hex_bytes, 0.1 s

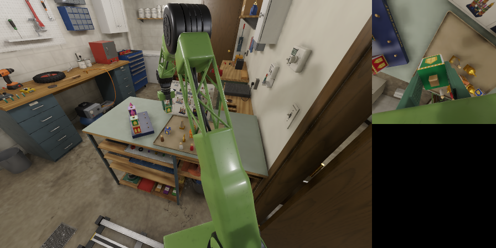R -137 519 855, 0 100 0, 89 0 46, 45. Base. Head -14 38. Camera 691, 0 61 79, 100 0 0

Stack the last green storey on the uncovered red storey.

8DC72C7B47F97F081AA86800800800800800
